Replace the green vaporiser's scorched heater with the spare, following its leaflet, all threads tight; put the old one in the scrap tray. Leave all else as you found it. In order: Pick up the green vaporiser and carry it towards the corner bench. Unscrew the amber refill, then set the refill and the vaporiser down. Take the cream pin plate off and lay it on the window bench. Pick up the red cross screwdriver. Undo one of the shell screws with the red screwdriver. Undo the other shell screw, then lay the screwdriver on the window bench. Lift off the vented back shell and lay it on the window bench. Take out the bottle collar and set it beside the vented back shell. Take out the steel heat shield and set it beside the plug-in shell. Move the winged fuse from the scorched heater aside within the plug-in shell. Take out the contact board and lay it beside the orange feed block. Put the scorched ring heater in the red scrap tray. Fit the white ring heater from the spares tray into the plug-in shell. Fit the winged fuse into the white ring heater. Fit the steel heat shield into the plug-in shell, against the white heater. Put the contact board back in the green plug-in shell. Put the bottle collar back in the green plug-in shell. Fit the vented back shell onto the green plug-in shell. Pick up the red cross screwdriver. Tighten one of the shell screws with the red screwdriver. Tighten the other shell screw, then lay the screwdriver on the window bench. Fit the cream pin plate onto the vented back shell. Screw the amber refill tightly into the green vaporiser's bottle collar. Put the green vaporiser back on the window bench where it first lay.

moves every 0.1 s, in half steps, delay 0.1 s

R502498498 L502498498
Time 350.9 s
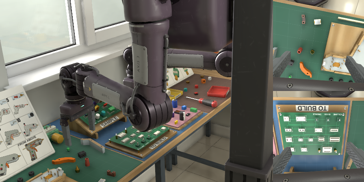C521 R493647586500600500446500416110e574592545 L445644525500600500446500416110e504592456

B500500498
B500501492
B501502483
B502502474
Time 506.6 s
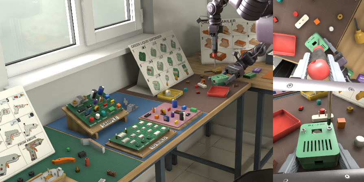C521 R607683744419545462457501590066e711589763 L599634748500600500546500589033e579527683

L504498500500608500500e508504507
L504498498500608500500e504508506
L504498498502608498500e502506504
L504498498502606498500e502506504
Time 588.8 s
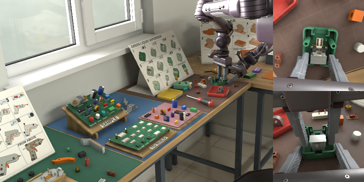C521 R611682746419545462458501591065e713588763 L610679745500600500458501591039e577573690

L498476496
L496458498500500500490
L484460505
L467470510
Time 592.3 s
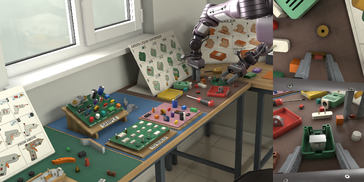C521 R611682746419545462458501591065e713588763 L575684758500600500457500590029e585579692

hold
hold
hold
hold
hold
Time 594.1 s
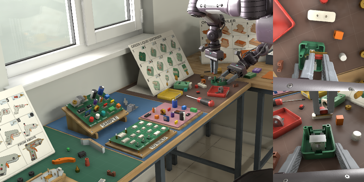C521 R611682746419545462458501591065e713588763 L600670743500600500457500590015e568567685

L517522487
L505522492
L500514496
hold
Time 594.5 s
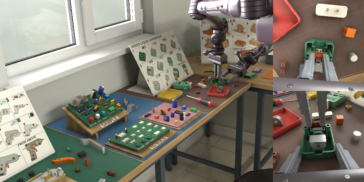C521 R611682746419545462458501591065e713588763 L603674741500600500457501590015e569570685

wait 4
L500498500
hold
hold
L500500498
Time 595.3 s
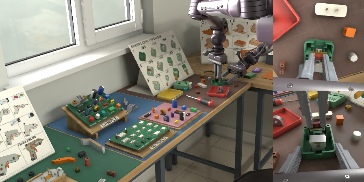C521 R611682746419545462458501591065e713588763 L603674742500600500457500590015e570570685

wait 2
L500508498
L500520498500502500500
L500522498
L498520496
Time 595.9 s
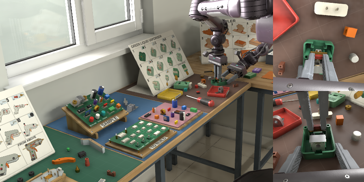C521 R611682746419545462458501591065e713588763 L603677742500600500458501591015e571571686

hold
L500502498
hold
hold
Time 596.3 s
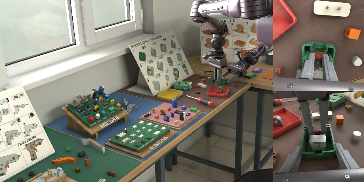C521 R611682746419545462458501591065e713588763 L603680742500600500458501591015e571573686

L500500498
L500502498
L500504498
L500506498
L500508498
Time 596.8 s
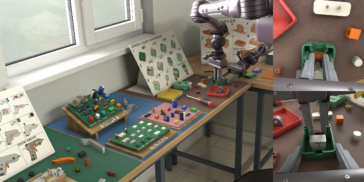C521 R611682746419545462458501591065e713588763 L603680742500600499458501591015e572574686

L498508498
hold
L500500498
hold
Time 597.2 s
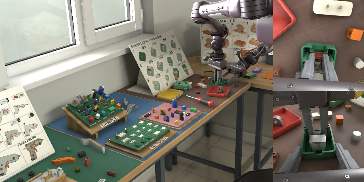C521 R611682746419545462458501591065e713588763 L603682742500600499458501591015e572574686

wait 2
L500498498500500500510
L500498498500500500503
hold
L500494498
L498490498
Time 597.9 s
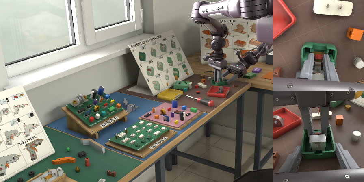C521 R611682746419544462458501591065e713588763 L603682742500600499458501591017e572574686

L498486498
L500484498500498500497
L500488498
L500492496500500500500
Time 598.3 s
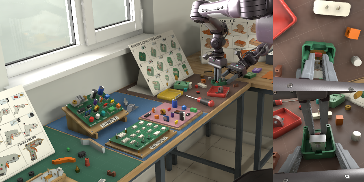C521 R611682746419545462458501591065e713588763 L603679742500600499457501590014e572573686

L500474496e496480500
L498450496500502500529e492466501
L488444495500512500500
L475452492500524500500
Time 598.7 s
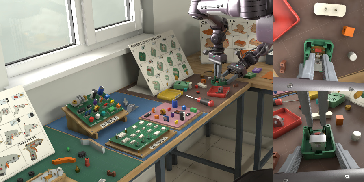C521 R611682746419545462458501591065e713588763 L602671742500600500461500592014e569567685

L445470484500534500500
L419488478500542500500
L406498475500546500500
L404500475500546500500
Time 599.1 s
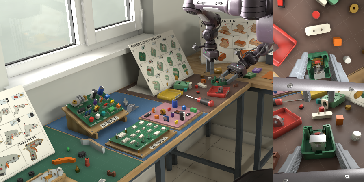C521 R611682746419545462458501591065e713588763 L589667739500600500486500599043e563562681

L410500475500542500500e472478472
L417502478500540500500e478482476
L431508481500534500500e483490483
L447516484500530500500e487510487
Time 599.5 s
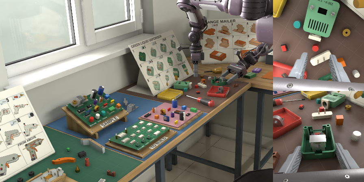C521 R611682746419545462458501591065e713588763 L568668734500600499521501598043e555556673

L469524492502524500500e493526491
L488532495500518500500
L498520498
hold
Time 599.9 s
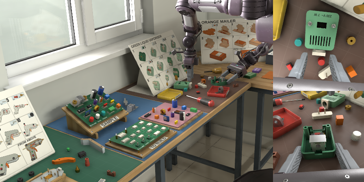C521 R611682746419545462458501591065e713588763 L563674733500600499534501594043e555561672

L500498498502500500500
hold
hold
L502510498
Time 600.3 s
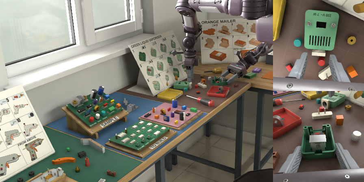C521 R611682746419545462458501591065e713588763 L563673733500600500535500594043e554561672

L502522498
L500524498
L500518498
hold
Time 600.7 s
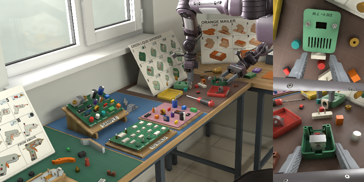C521 R611682746419545462458501591065e713588763 L564678733500600500534500594043e555564673

hold
L502498496500500500460
L500500496500500500460
L500500498500500500460
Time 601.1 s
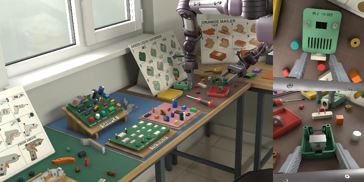C521 R611682746419545462458501591065e713588763 L564678733500600500534500594043e555564673

hold
L500498498500500500471
hold
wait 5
L500478496
